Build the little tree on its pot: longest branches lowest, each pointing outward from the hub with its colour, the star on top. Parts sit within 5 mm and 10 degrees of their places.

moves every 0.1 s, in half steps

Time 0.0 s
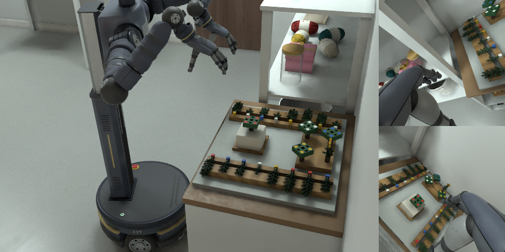C533 R504675603500600500600500494096t515488623i521606624m504606625r487607622l472604602e426678575 L521708707500600500400500506096t515512623i521394624m504394625r487393622l472396602e512662789

hold
Lm500502500
Li498500500m500519499r500511501l500502501
Li496500500m500544485r500542494l502524507
Li495500500m502555462r502563467l506554496
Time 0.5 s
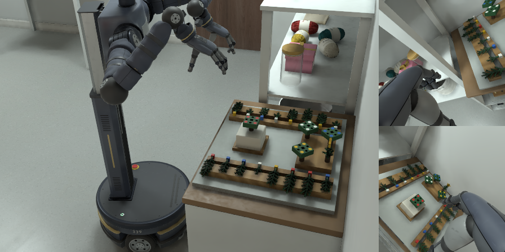C533 R504675603500600500600500494096t515488623i521606624m504606625r487607622l472604602e426678575 L521708707500600500400500506086t515512623i518395624m504427618r487422620l473411608e512662789

Lm502541456r503551448l507561468
Li498500500m502518469l504538454
Ll502511463
Lm500501494l500500484
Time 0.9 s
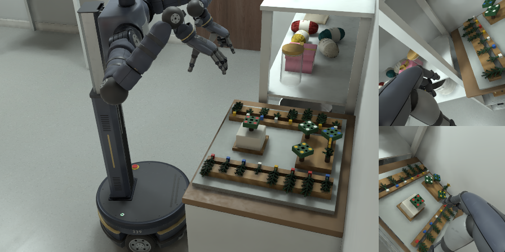C533 R504675603500600500600500494096t515488623i521606624m504606625r487607622l472604602e426678575 L521708707500600500400500506072t515512623i516395624m506456579r490460571l479461563e512662789

Lm500500495r500500495l501500494
Rm500498500 Ll500500498
Ri498500500m500481499r500489501l500498501 Lr500499497
Ri496500500m500456485r500458494l502476507
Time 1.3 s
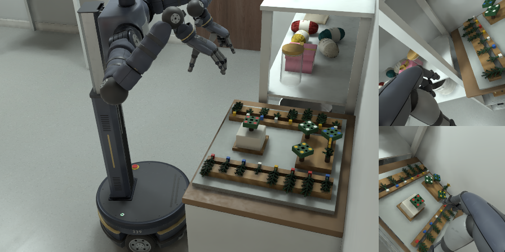C533 R504675603500600500600500494096t515488623i520606624m504594625r487600622l472602603e426678575 L521708707500600500400500506072t515512623i516394624m506456574r490460567l479461560e512662789

Ri495500500m502445462r502437467l506446496
Rm502459456r503449447l507439468
Ri498500500m502482469r502476456l505461455
Rr501496479l501489465
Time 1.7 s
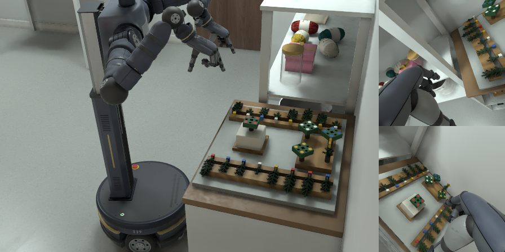C533 R504675603500600500600500494071t515488623i516604624m506544580r490539572l479538570e426678575 L521708707500600500400500506072t515512623i515394624m506456574r490460567l479461560e512662789

Rm500499493l500501483
Rr500500498
Rr500501496l501500497 B500500498
B500500492
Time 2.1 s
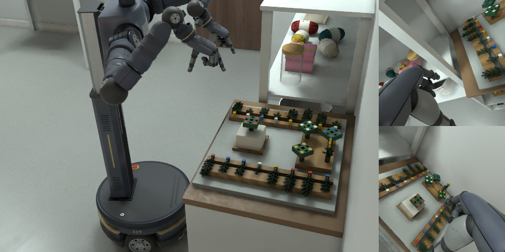C533 R504675603500600500600500493072t515488623i516605624m506543575r490540568l479539560e426678575 L521708707500600500400500507072t515512623i515394624m506456574r490460567l479461560e512662788

Rr500500498 B500500484
Rr500500499 B500500475
R497500497 B500500467
B500500460
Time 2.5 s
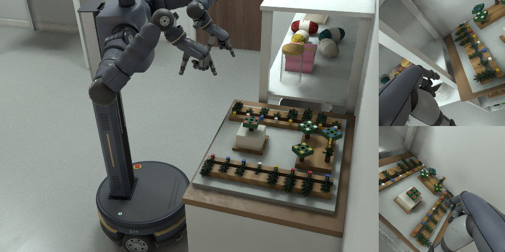C533 R494675596500600500599500485072t515488623i516605624m506543575r490540566l479539560e416678575 L520708698500600500401500514072t515512623i515394624m506456574r490460567l479461560e516662782

L499500498 B500500453
B500500446
B500500440
R497500499 L497500499 B500500435
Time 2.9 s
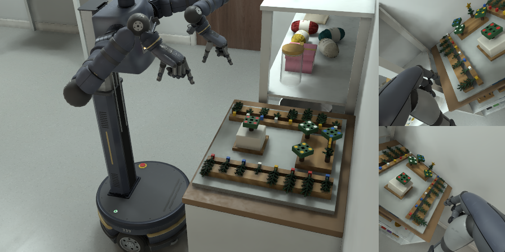C533 R474675584500600500595500469072t515488623i516605624m506543575r490540566l479539560e395679576 L516708681500600500405500530072t515512623i515394624m506456574r490460567l479461560e525662764

B500500430
B500500425
B500500422
L500498500 B500500419
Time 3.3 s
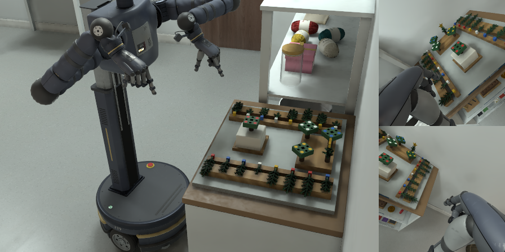C533 R443675573500600500586500449072t515488623i516605624m506543575r490540566l479539560e365679582 L505708658500600500414500551072t515512623i515394624m506456574r490460567l479461560e533662738

B500500416
B500500415
L498500501 B500500414
B500500415
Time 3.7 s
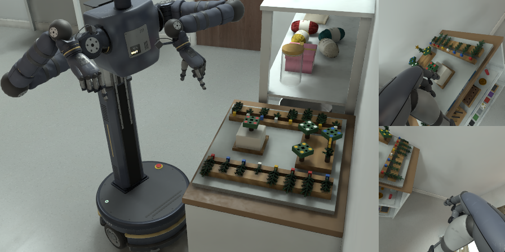C533 R406675569500600500571500429072t515488623i516605624m506543575r490540566l479539560e334679598 L488708636500600500429500571072t515512623i515394624m506456574r490460567l479461560e535662707

B500500415
B500500417
B500500419
B500500423
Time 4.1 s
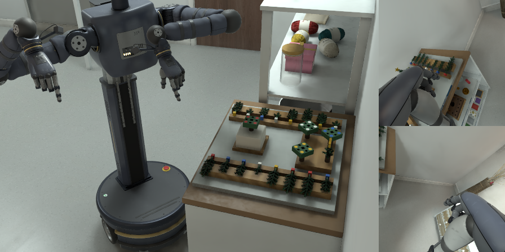C533 R371675575500600500551500414072t515488623i516605624m506543575r490540566l479539560e307679620 L467708620500600500448500586072t515512623i515394624m506456574r490460567l479461560e529662677

B500500427
B500500432
B500500437
B500500443
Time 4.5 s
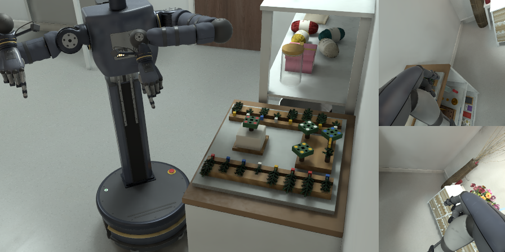C533 R344675585500600500534500406072t515488623i516605624m506543575r490540566l479539560e290679643 L447708611500600500466500594072t515512623i515394624m506456574r490460567l479461560e519662654

L503500501 B500500450
B500500457
B500500464
R504498501 B500500471
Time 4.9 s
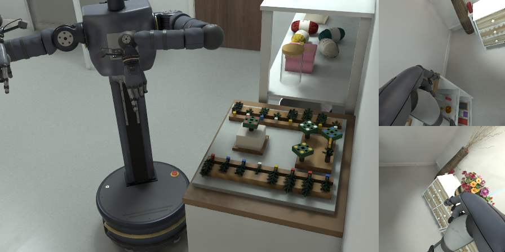C533 R329675594500600500522500402072t515488623i516605624m506543575r490540566l479539560e282679660 L434708607500600500478500598072t515512623i515394624m506456574r490460567l479461560e510662640

B500500479
R502500499 L503500501 B500500488
R504500499 L504500501
R504500499 B506500500
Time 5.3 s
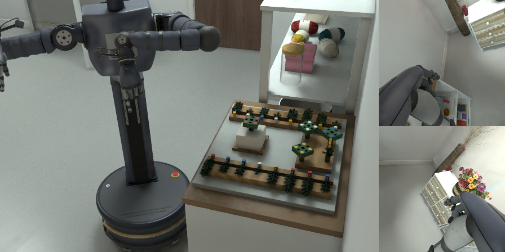C533 R326675597500600500519500402072t515488623i516605624m506543575r490540566l479539560e279678666 L431708607500600500481500598072t515512623i515394624m506456574r490460567l479461560e507662636

B515500500
B526500500
B536500500
B545500500
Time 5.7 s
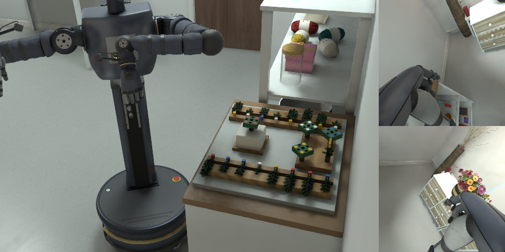C533 R328675585500600500519500402072t515488623i516605624m506543575r490540566l479539560e281678656 L433708595500600500481500598072t515512623i515394624m506456574r490460567l479461560e509662626

B552500500
L501500497 B559500500
B564500500
B567500500
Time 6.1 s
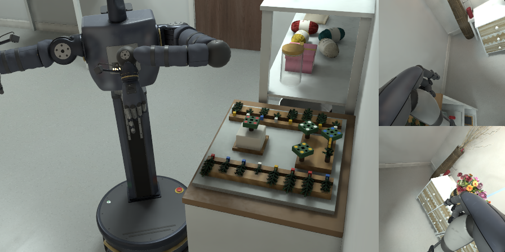C533 R333675560500600500519500402072t515488623i516605624m506543575r490540566l479539560e286678632 L438708570500600500481500598072t515512623i515394624m506456574r490460567l479461560e514662603

B569500499
B570500499
B569500499
B566500500
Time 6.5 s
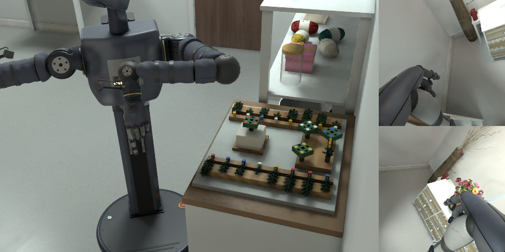C533 R338675531500600500519500402072t515488623i516605624m506543575r490540566l479539560e291678604 L443708540500600500481500598072t515512623i515394624m506456574r490460567l479461560e519662573

B561500500
B555500500
B548500500
B539500500
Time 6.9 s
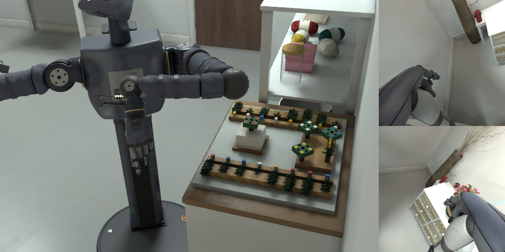C533 R342676508500600500519500402072t515488623i516605624m506543575r490540566l479539560e295678580 L448708518500600500481500598072t515512623i515394624m506456574r490460567l479461560e523662550

B530500500
B520500500
B510500500
B503500503
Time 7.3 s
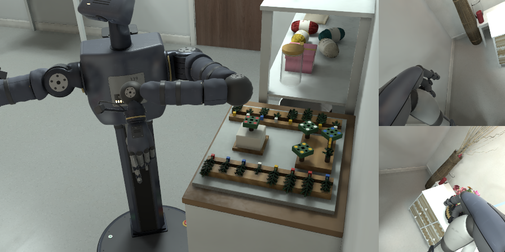C533 R344676501500600500519500402072t515488623i516605624m506543575r490540566l479539560e297678571 L449708511500600501481500598072t515512623i515394624m506456574r490460567l479461560e525662541

B500500509
B499500518
B499500527
B500500536
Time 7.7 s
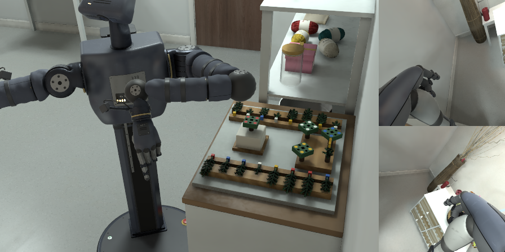C533 R350675497500600500524500403072t515488623i516605624m506543575r490540566l479539560e300678565 L455708513500600500476500597072t515512623i515394624m506456574r490460567l479461560e529662545

R503500497 B500500544
L503500501 B499500551
R503498501 B499500557
B499500563
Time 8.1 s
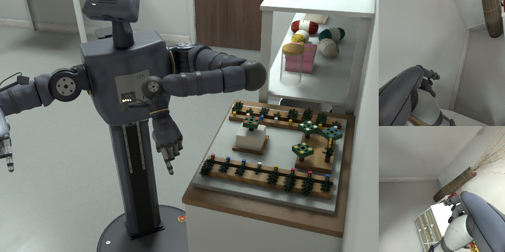C533 R371675487500600500539500408072t515488623i516605624m506543575r490540566l479539560e309677547 L471708519500600500461500592072t515512623i515394624m506456574r490460567l479461560e538662561

L503500501 B499500569
B499500574
R502500499 B499500578
R503500501 B499500581
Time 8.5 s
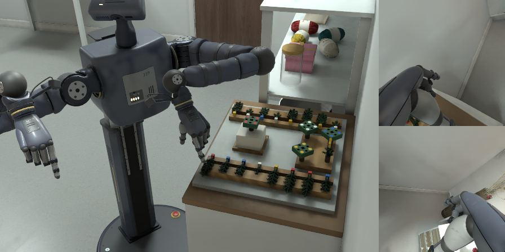C533 R402675477500600500558500419072t515488623i516605624m506543575r490540566l479539560e327677524 L493708531500600500442500581072t515512623i515394624m506456574r490460567l479461560e549662586

B499500583
B499500584
B499500585
B499500585
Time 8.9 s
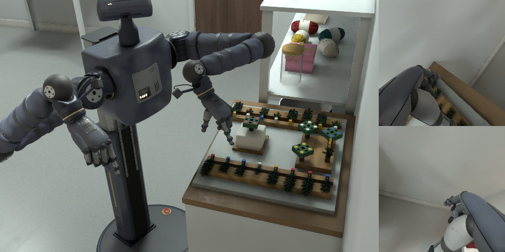C533 R438675475500600500577500436072t515488623i516605624m506543575r490540566l479539560e353677502 L513708550500600500423500564072t515512623i515394624m506456574r490460567l479461560e553662617

B499500583
B499500580
B499500577
B499500573
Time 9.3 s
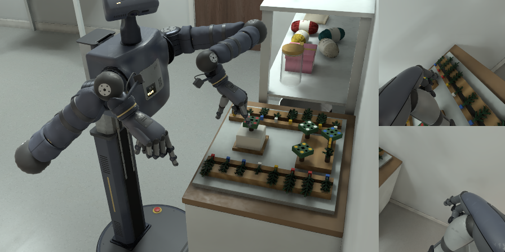C533 R471675482500600500589500455072t515488623i516605624m506543575r490540566l479539560e383677488 L527708572500600500410500545072t515512623i515394624m506456574r490460567l479461560e550662647

B499500568
B499500562
B500500555
B500500548
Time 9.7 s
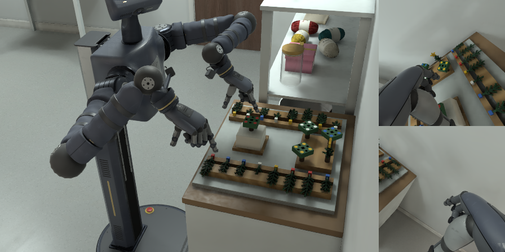C533 R495675492500600500596500472072t515488623i516605624m506543575r490540566l479539560e409677482 L534708590500600500404500528072t515512623i515394624m506456574r490460567l479461560e543662669

R497500499 B499500541
B499500533
L497498499 B500500525
R497498499 B500500516
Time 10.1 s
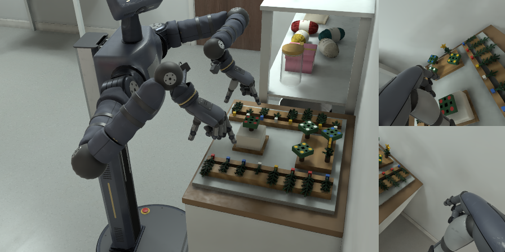C533 R506675499500600500598500481072t515488623i516605624m506543575r490540566l479539560e423678481 L536708600500600500402500519072t515512623i515394624m506456574r490460567l479461560e537662681

L499500496 B500500508
hold
R497500499 L499500498
hold
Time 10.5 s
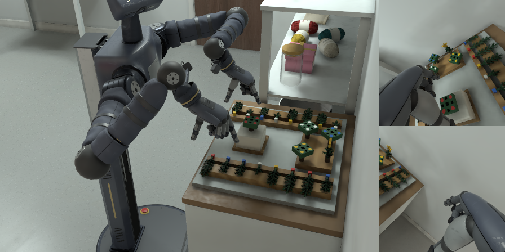C533 R507675499500600500598500482072t515488623i516605624m506543575r490540566l479539560e426678481 L536708600500600500402500518072t515512623i515394624m506456574r490460567l479461560e536662682

hold
hold
L497492522500502500500t500494502i500506502
L495482546500506500500t500488501i500511501
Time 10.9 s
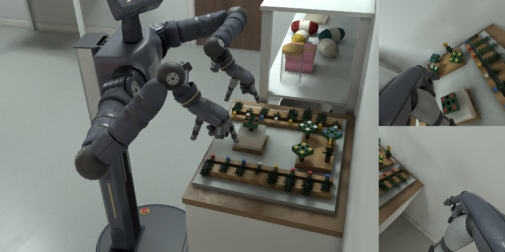C533 R507675499500600500598500482072t515488623i516605624m506543575r490540566l479539560e425678481 L536707603500600500402500519068t515510624i516398625m506456574r490460567l479461560e536662684

L493470578500510500500i500512501
L488462601500512500500t500489500i500511500
L487460612500514500500t500489500i500512500
L487462606500514500500t500488500i500512500e444494627
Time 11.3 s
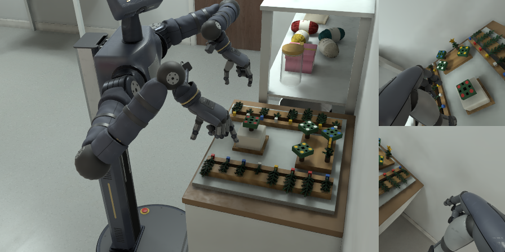C533 R507675499500600500598500482072t515488623i516605624m506543575r490540566l479539560e425678481 L533699624500600500404500528044t515494625i516414626m506456574r490460567l479461560e530661706

L490470584500510500500t500488500i500511500
L493478555500506500500t500489500i500512500
L498488526t500490500i500512500
L500496506t500491500i500505500
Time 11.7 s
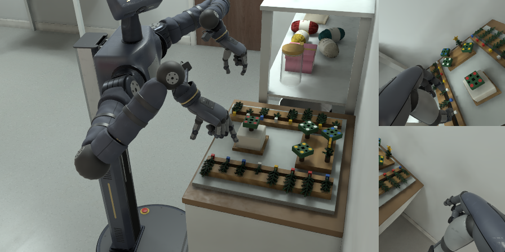C533 R507675499500600500598500482072t515488623i516605624m506543575r490540566l479539560e426678481 L532695634501600499405501532023t515481625i516429626m506456574r490460567l479461560e521660722

Lt500496500i500502500
Lt501492498i501512497m500500499r500500498l500500499
Lt500498500i499503500m500500501r500500499l501500500
Lt501489498i501511498m500500499r500500499l500500499
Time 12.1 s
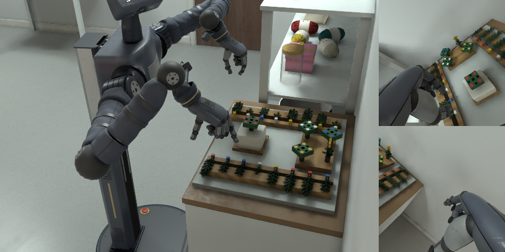C533 R507675499500600500598500482072t515488623i516605624m506543575r490540566l479539560e425678481 L532695634500600500405501532014t516474624i516435625m506457574r490460565l479461559e521660721

R501504502 Lt499501501i499496501m500500501r500500501l500500501
R505510502503502501500
R508520504507506502500e506514500 Lt499504501
R511528507508508504500e513520500
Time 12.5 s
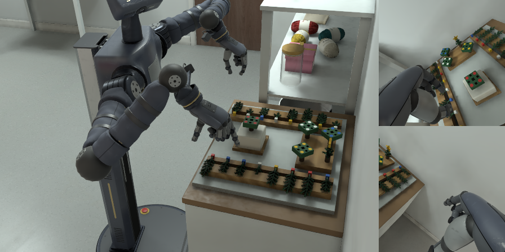C533 R508678500499600503598502479072t515488623i516605624m506543575r490540566l479539560e426679481 L532695634500600500405500532015t515474625i515433625m506456575r490460566l478461560e521660721

R515536514510508503500e517528501
R521540518510508505500e523528500
R525548525513510506500e528534501
R528550533513510506500e530534502
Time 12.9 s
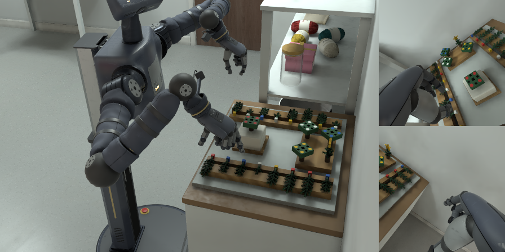C533 R512688504495599511596508473072t515488623i516605624m506543575r490540566l479539560e431685481 L532695634500600500405500532015t515474624i515432625m506456575r490460566l478461560e521660721

R531554542513510506500e540536505
R536554551511508507500e544536506
R540554560511506507500e554534509
R541550571508506506500e559530512
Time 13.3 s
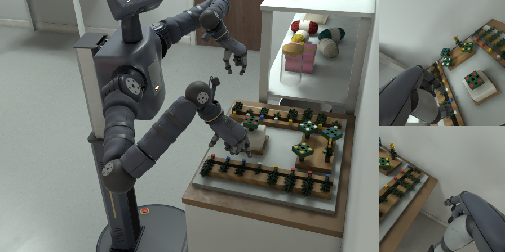C533 R520699516491598520594515468072t515488623i516605624m506543575r490540566l479539560e440693483 L532695634500600500405501532015t515474624i515432625m506456575r490460566l478461560e521660721

R540546579506506504500e567528515
R538542586504504505500e569518517
R535538591501502504500e572510518
R532534593499500503500e575504523
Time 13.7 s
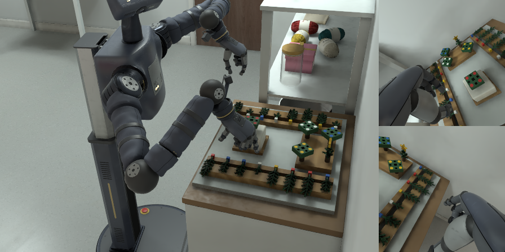C533 R527708535488597522592519466072t515488623i516605624m506543575r490540566l479539560e455697486 L532696634500600500405500532015t515474624i515432625m506456575r490460566l478461560e521660721

R527530592496500499500e574498524
R523524592493500498500e572492524
R515520588490498497500e570484527
R511518581490498495500e567478530
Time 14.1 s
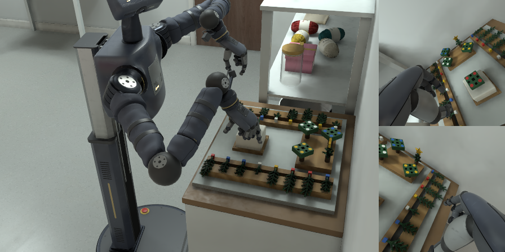C533 R532713554489598516593515466072t515488623i516605624m506543575r490540566l479539560e471695492 L532695634500600500405500532015t515474624i515432625m506456575r490460566l478461560e521660721

R508518573489498493500e560476528
R505514564489498493500e556472529
R500512555489498493500e550472527
R499510547489498493500e542476524
